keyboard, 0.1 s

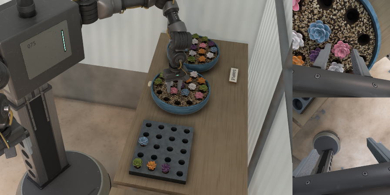R -352 804 588, 0 100 0, -64 0 -77, 110. L 158 1197 1335, 0 100 0, -95 0 -32, 45. Base. Camera 1289, 1 69 73, 100 -2 0

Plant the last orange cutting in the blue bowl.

L> a4 r9 s16
